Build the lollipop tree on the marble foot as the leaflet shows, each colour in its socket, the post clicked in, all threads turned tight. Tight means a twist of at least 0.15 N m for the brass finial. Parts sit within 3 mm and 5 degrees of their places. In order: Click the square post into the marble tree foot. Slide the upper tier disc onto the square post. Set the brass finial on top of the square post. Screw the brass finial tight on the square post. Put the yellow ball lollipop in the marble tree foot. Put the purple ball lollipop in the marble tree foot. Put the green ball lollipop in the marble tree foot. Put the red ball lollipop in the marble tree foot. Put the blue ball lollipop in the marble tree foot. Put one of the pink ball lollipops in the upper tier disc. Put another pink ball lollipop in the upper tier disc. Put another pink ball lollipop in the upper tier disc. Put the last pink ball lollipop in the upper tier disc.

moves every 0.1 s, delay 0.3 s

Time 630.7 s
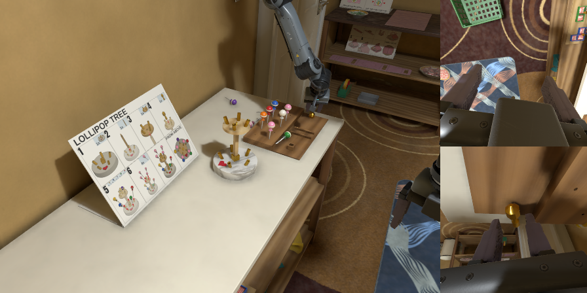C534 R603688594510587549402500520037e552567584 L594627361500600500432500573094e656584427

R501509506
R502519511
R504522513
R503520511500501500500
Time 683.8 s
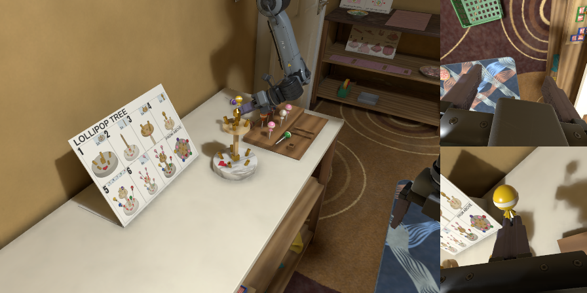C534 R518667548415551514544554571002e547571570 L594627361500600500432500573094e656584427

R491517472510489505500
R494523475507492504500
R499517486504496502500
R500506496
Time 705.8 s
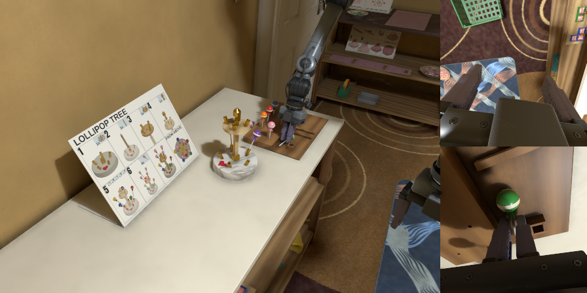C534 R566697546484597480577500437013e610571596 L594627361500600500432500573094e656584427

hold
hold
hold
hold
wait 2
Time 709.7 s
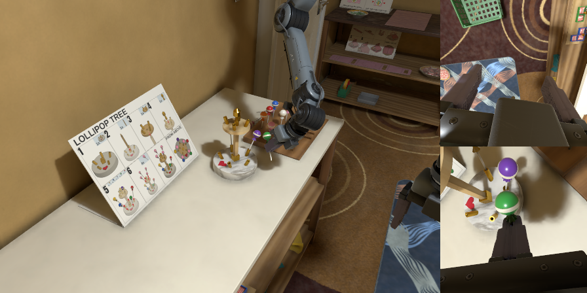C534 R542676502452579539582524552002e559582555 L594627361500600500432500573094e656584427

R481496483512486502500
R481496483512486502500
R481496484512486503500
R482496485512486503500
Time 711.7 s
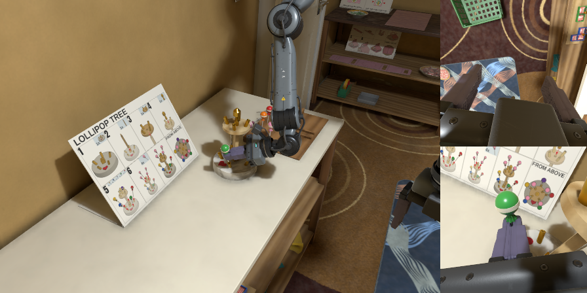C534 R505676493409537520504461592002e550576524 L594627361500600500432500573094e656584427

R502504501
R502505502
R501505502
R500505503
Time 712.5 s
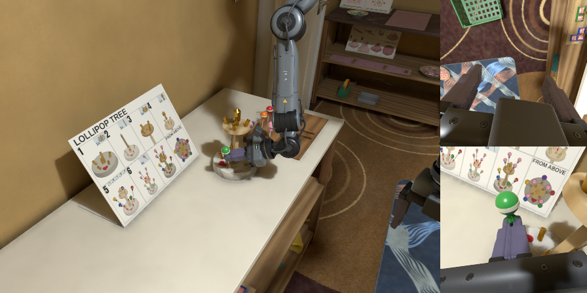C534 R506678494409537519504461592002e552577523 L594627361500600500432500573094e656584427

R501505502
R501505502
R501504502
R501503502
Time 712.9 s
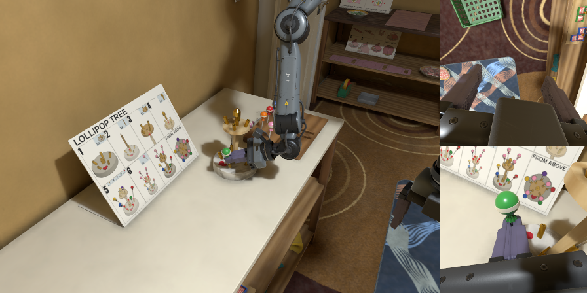C534 R507681495409537519504461592002e556579522 L594627361500600500432500573094e656584427

R500501501
hold
hold
R500500500500500500510
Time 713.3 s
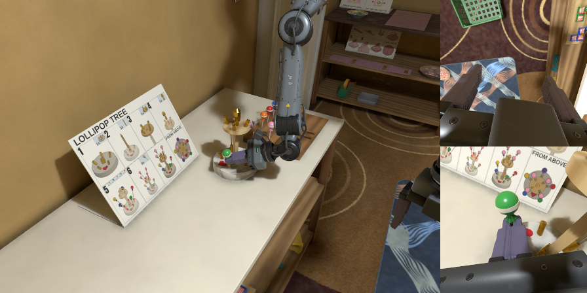C534 R507683495409537519504461592002e558580521 L594627361500600500432500573094e656584427

hold
hold
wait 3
R500500500
hold
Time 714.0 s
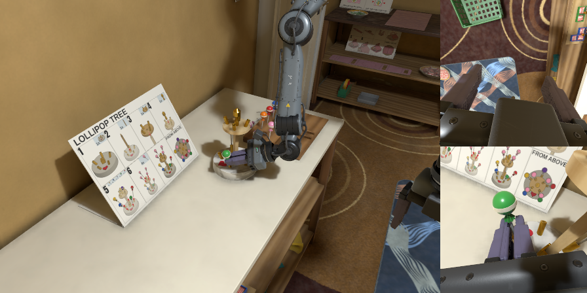C534 R507683495409537519504461592013e558580521 L594627361500600500432500573094e656584427

hold
R520492497500500500528
R538483497499501499500
R540479507497502495500
R533478518496503491500
R529476526495505488500
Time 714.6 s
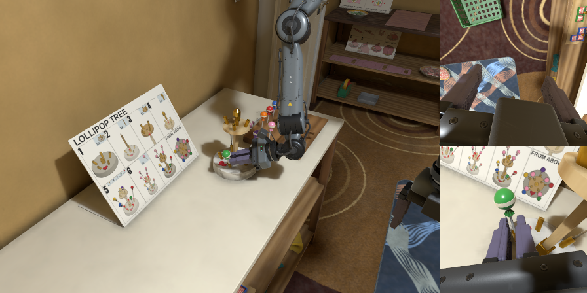C534 R513680494409537519504462592012e556579522 L594627361500600500432500573094e656584427

R529474528495505487500
R530474530494505487500
R530474531494506486500
R529476533494506486500
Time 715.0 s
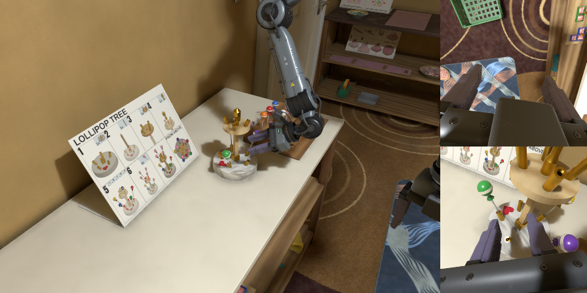C534 R528670502417552520503468595040e543574537 L594627361500600500432500573094e656584427

R527480536494505486500
R523486540494505485500
R519491543494506485500
R514497546493506485500
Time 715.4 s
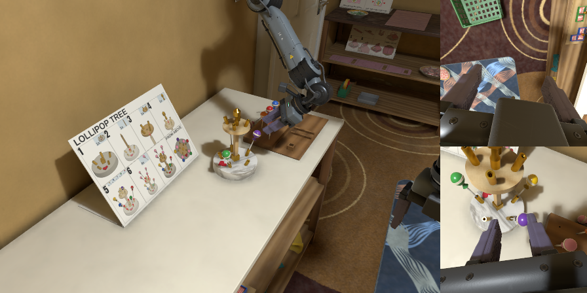C534 R542659516432570520505476597040e537566560 L594627361500600500432500573094e656584427

R511502547493505485500
R507506548494505486500e499463537
R505509549494505486500
R504510549494505486500
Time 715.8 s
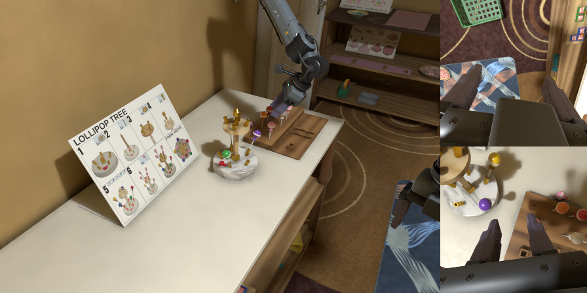C534 R550656535451586517509485599040e536554581 L594627361500600500432500573094e656584427

R503510548494505486500
R504510548494505485500
R504511548494505486500
R503517539495504489500
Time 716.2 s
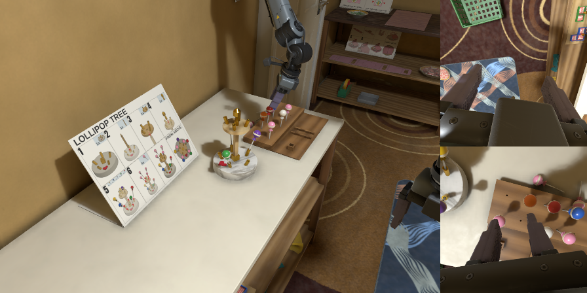C534 R552660556472595512514492599040e536538595 L594627361500600500432500573094e656584427

R501525526496502492500
R501519513498501495500
R500507504
R500501501500500500500
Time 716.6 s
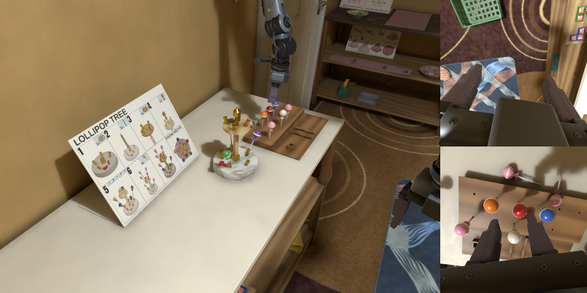C534 R554667575490599505519497598040e537528601 L594627362500600500432500573094e656584427

hold
hold
R499510500
R498521501
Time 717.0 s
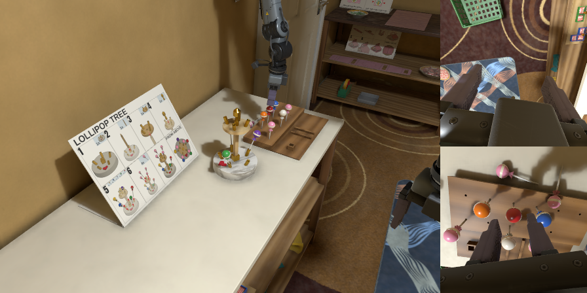C534 R554670577493600503520498598040e537531600 L594627361500600500432500573094e656584427

R498525500
R498523501499500499500
R498514501
hold
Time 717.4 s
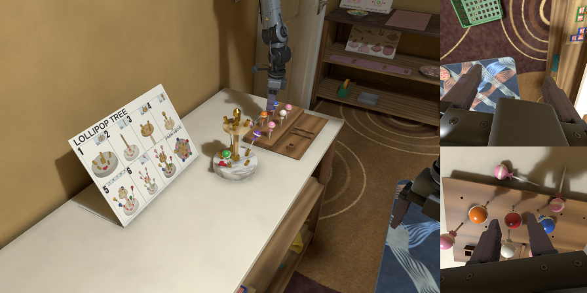C534 R553676577493600503520498598040e538535599 L594627361500600500432500573094e656584427

hold
R500499499500500500460
hold
R500500500
hold
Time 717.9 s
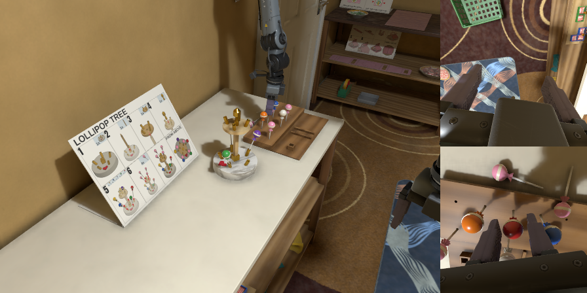C534 R553681578494600503520499598040e539540597 L594627361500600500432500573094e656584427

hold
hold
R500498500
R501484500
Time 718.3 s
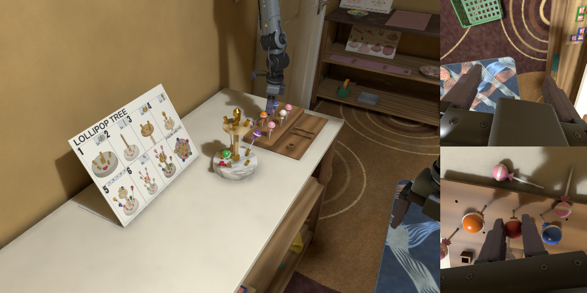C534 R553681577494600503520499598026e539540597 L594627361500600500432500573094e656584427

R502468499
R502461499
R502463499
R502478499500500500500
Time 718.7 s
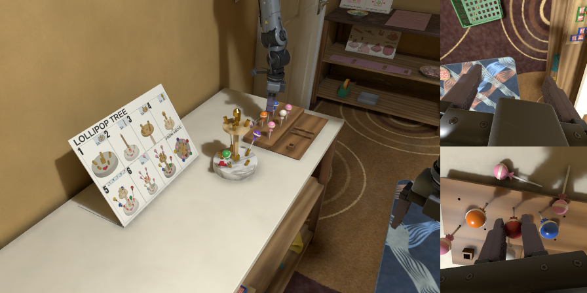C534 R553676577494600503520499598026e538537598 L594627361500600500432500573094e656584427

R501493500
hold
hold
R505489482502499501500
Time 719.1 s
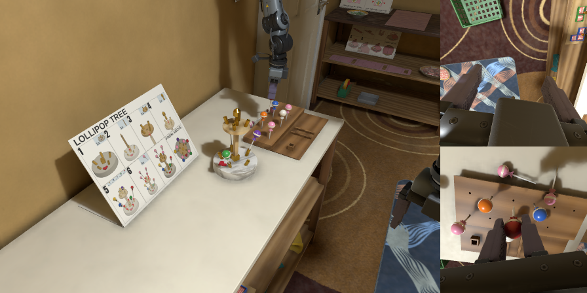C534 R554664577494600503520499598026e537525602 L594627362500600500432500573094e656584427

R510477462504498503500
R512473454504498504500
R512473456504498503500
R510476457505498503500
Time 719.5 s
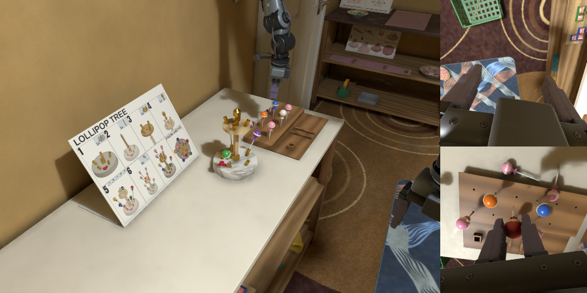C534 R555660572492600505519497598026e537524602 L594627362500600500432500573094e656584427

R508479457505498503500
R503485457504497503500e490536469
R498491458504497503500e489543457
R492497457505498504500e488547445
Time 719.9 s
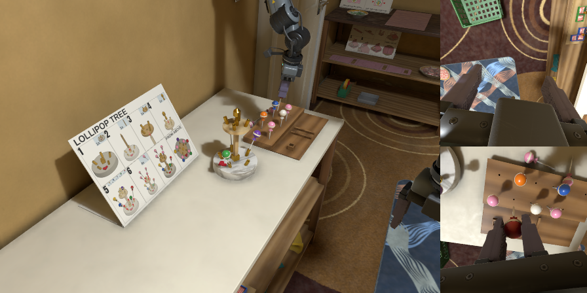C534 R560649552487599511516491598026e535528599 L594627361500600500432500573094e656584427

R485505455505498504500e490541437
R480511454505498504500e489529433
R477516455506498504500e488516432
R475519456505498504500e489506435
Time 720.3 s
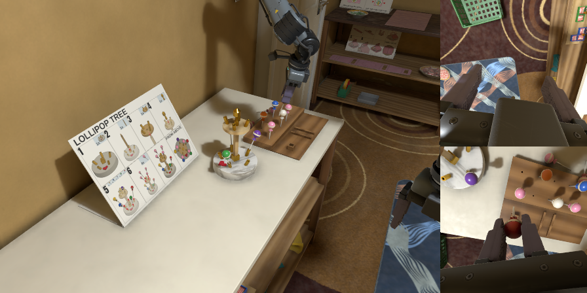C534 R558646533482597515512487598026e530545582 L594627361500600500432500573094e656584427

R474520457504498504500e491499438
R474519458504497503500e495495439
R474519457504497503500e501495442
R476521462503498503500e508502454
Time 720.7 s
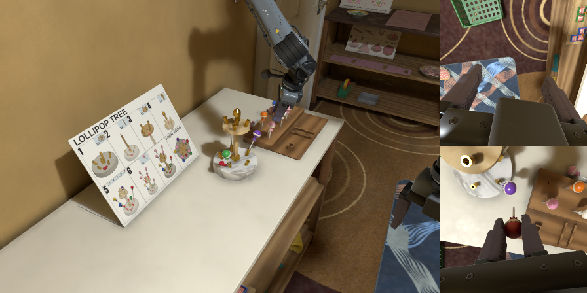C534 R547653514476594522510480597026e525553553 L594627361500600500432500573094e656584427

R479527476502499502500
R483526489502499502500
R491514497
R499504499
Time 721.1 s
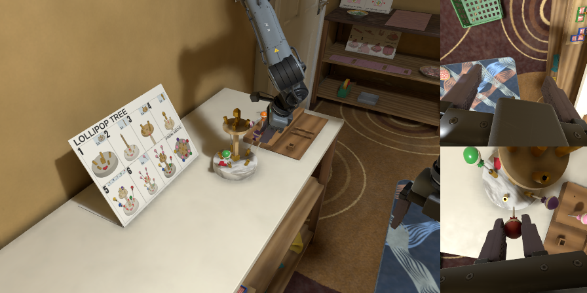C534 R536663497471592527508475596026e525553529 L594627361500600500432500573094e656584427

hold
hold
R500500500
R499502501499500499500
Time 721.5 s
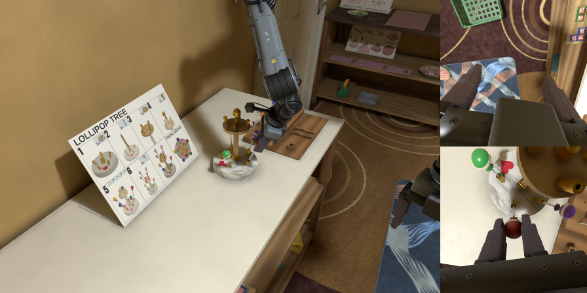C534 R533668495469591528508473596026e528555524 L594627361500600500432500573094e656584427

R499504502
R498505502
R498505501
R498505501
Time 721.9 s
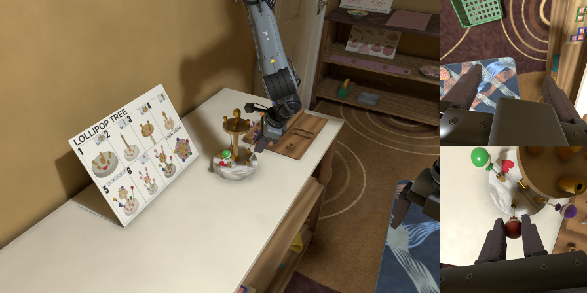C534 R532669495470591527507474596026e528555525 L594627361500600500432500573094e656584427

R499505502
R499505502
R499505502
R499505502
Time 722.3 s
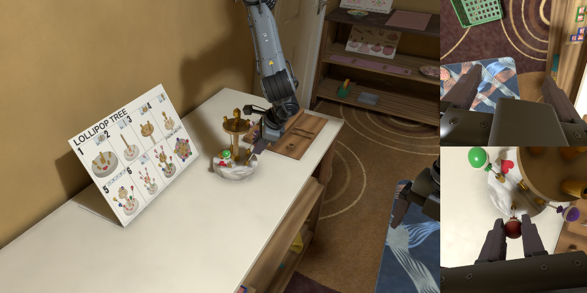C534 R532671496470591527507474596026e528556525 L594627361500600500432500573094e656584427

R499505501
R499505501
R499504501
hold
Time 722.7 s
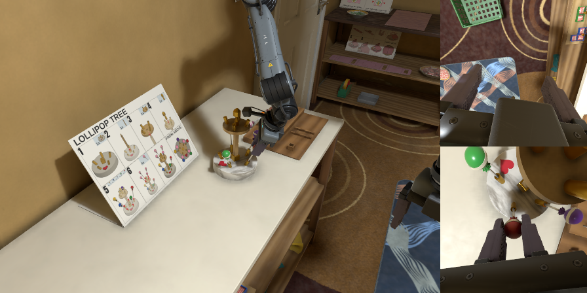C534 R531673497470591527507474596026e529557526 L594627361500600500432500573094e656584427

hold
R500500500500500500514
hold
hold
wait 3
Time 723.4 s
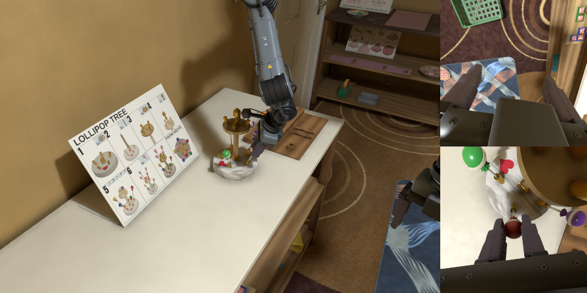C534 R531675497470591527507474596026e529557525 L594627361500600500432500573094e656584427

hold
hold
hold
hold
R507480497
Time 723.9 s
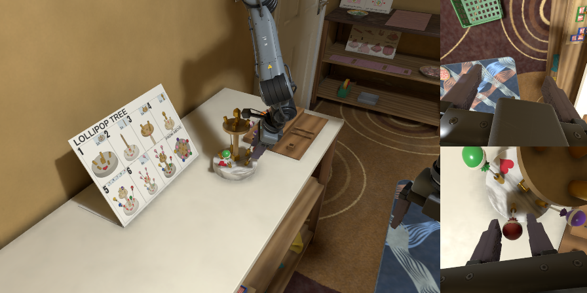C534 R531675497470591527507474596040e529557526 L594627361500600500432500573094e656584427

R515463498499500499500
R515471516498501498500
R515488539497502497500
R515498551497503497500e488489546
R513500551496503497500e491487547
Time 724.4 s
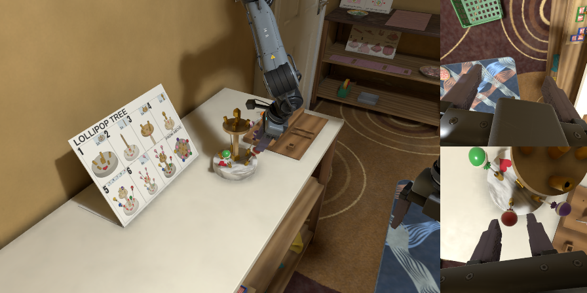C534 R535665497471592525507476597040e527555527 L594627361500600500432500573094e656584427

R513501550496502496500
R514501551496502496500
R513500551496503496500
R513500550496503496500
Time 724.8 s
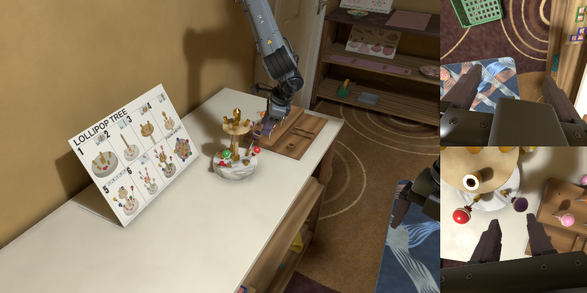C534 R541664518476595521510481598040e522550546 L594627361500600500432500573094e656584427

R513500550496502496500
R514500550495502496500
R513500550495502496500
R513501550496502497500e517481543
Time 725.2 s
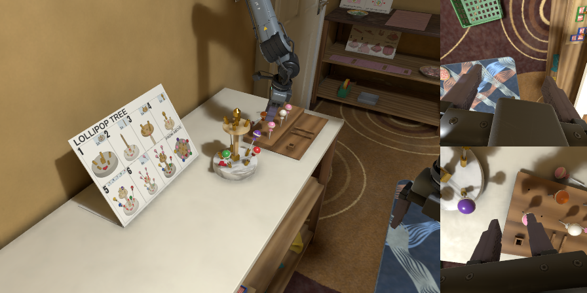C534 R547664540482597517513486598040e522542568 L594627361500600500432500573094e656584427

R513501549496503497500e519482540
R513500550495503496500
R511500549495502496500
R511502548496502497500
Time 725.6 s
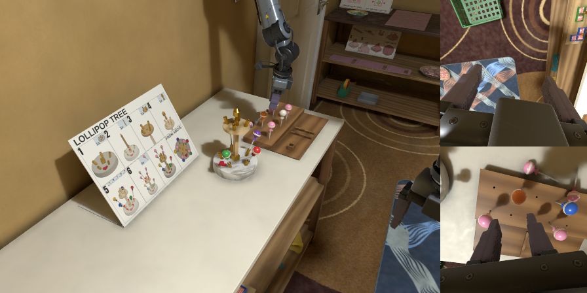C534 R554664562488599511516491598040e528533588 L594627361500600500432500573094e656584427

R509512539497502498500
R506521527497501498500e505514500
R504516513e504512500
R502505505
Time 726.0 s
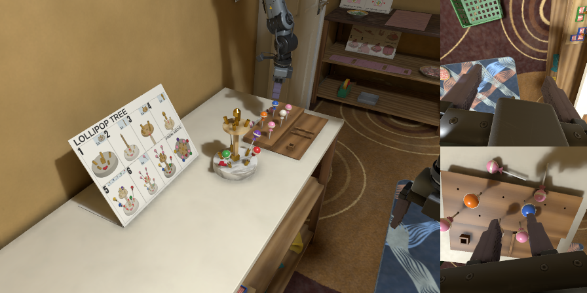C534 R559665584493600506519496598040e534526599 L594627362500600500432500573094e656584427

hold
hold
R500511500
R499522500501501500500
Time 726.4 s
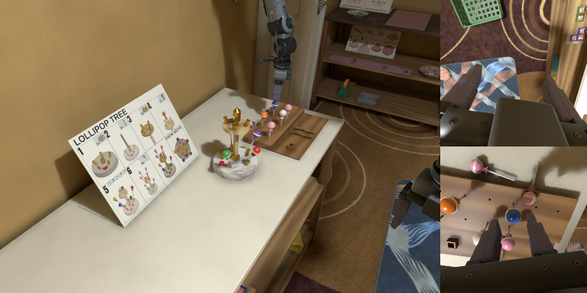C534 R560670589494600503519498598040e535530599 L594627361500600500432500573094e656584427

R500525499
R499522500
R499514500
hold
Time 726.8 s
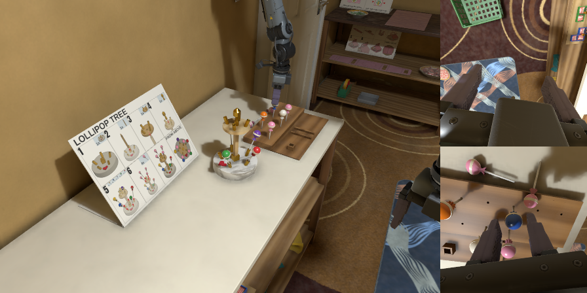C534 R560677589494600504520497598040e535535597 L594627361500600500432500573094e656584427

R500500500
R500499500500500500460
R500500500
hold
hold
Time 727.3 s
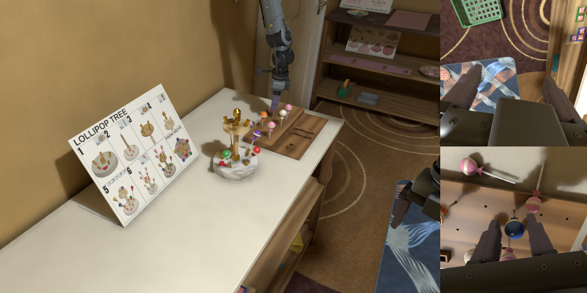C534 R560681589494600504520497598040e536540594 L594627361500600500432500573094e656584427

hold
hold
R500497500
R501483500
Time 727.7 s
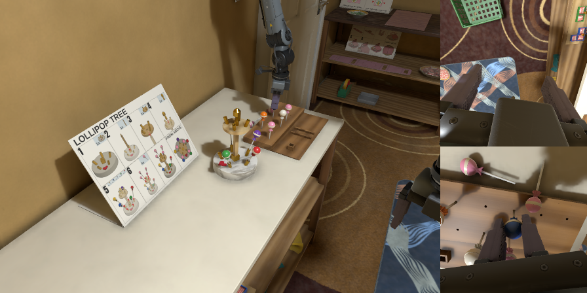C534 R560681589494600504520497598026e536540594 L594627361500600500432500573094e656584427

R502468499
R502461499
R502464499
R501478499
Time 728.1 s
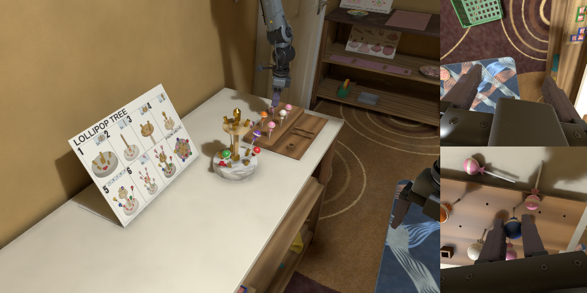C534 R560676589494600504520497598026e536538595 L594627361500600500432500573094e656584427

hold
hold
R501500500
R499500499500499500500
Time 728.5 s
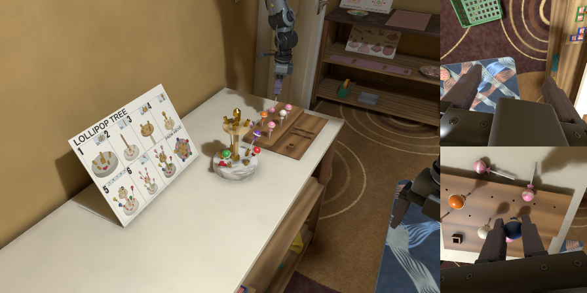C534 R561664588494600504520497598026e536524601 L594627361500600500432500573094e656584427

R491500494499492500500
R483500489497485500500
R479499487496483499500
R479499486497483499500
R480499485497482500500
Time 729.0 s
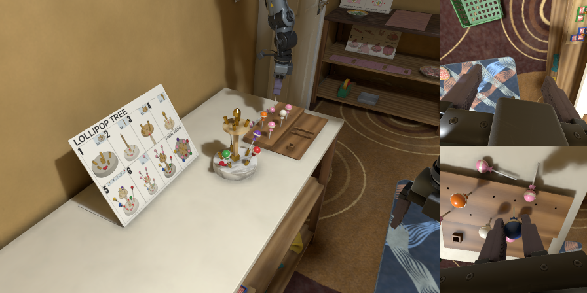C534 R559664587494600503515498599026e536524601 L594627361500600500432500573094e656584427

R480500485496482500500
R480500486497482499500
R480499486497482499500
R480499486496483499500
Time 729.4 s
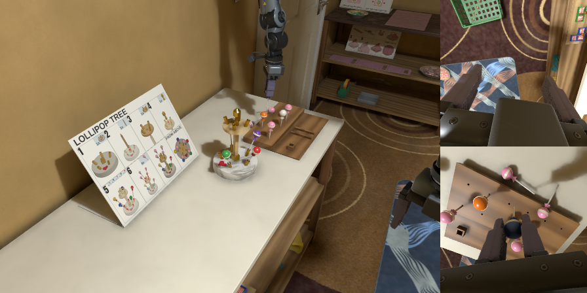C534 R550664581495600496488503599026e535522601 L594627361500600500432500573094e656584427

R480500486496483500500
R481500486497482500500
R480500485497482499500
R480499486497482499500
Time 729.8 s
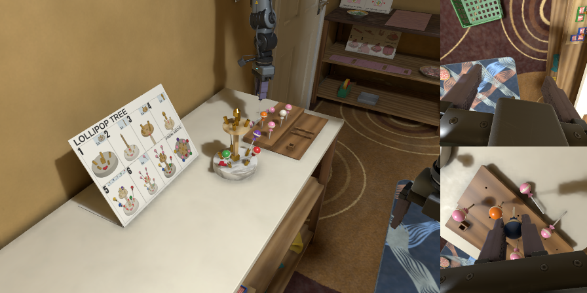C534 R541663575498599490462509592026e534521601 L594627361500600500432500573094e656584427

R480499486497482500500
R481500487497483500500
R481500486496483499500
R481499486497482499500e493504490
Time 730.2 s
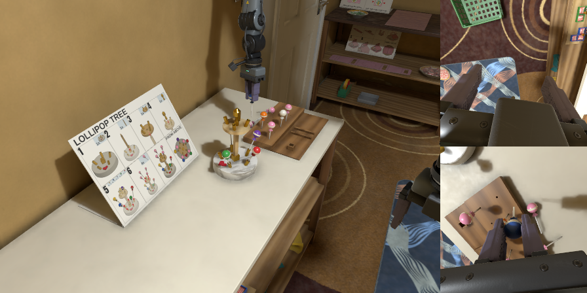C534 R532663569502599485438513577026e533521599 L594627361500600500432500573094e656584427

R480499486497482500500e492503489
R480499486497482500500
R482500487497482499500
R481499487497483499500
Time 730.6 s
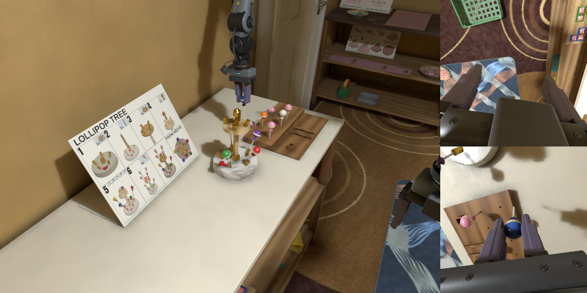C534 R524663563508598481420517557026e531523596 L594627361500600500432500573094e656584427

R481499486497483499500
R482500486497482500500
R483500485497482500500
R484499485497482499500
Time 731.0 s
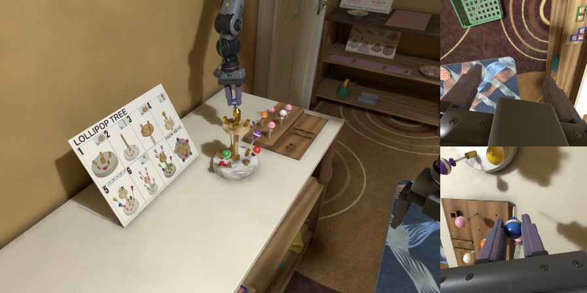C534 R515663557514597479407520532026e528525591 L594627361500600500432500573094e656584427

R484499485497482499500
R485500484496483499500
R486500483496483500500
R488500482497482500500
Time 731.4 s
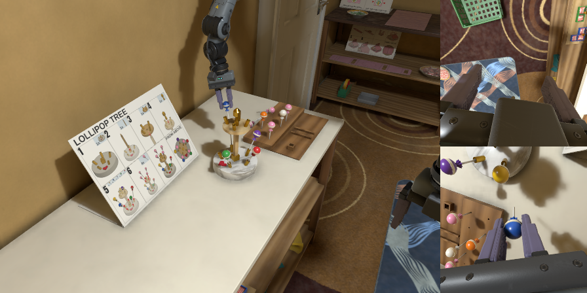C534 R507663551520596479402522504026e524529584 L594627361500600500432500573094e656584427

R488499481497482500500
R489499481497482499500
R491500481497482499500
R492500479497482500500
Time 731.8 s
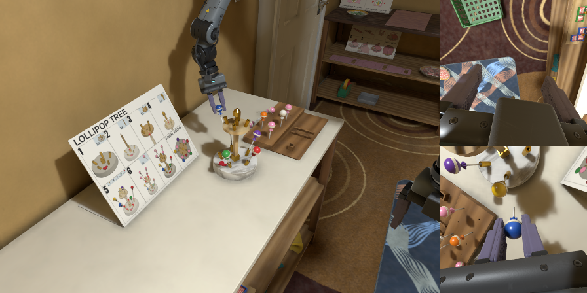C534 R501663543526594480405522477026e520532575 L594627361500600500432500573094e656584427

R493500479497483500500
R493499478497483500500
R494499478497482499500
R494500477497482499500
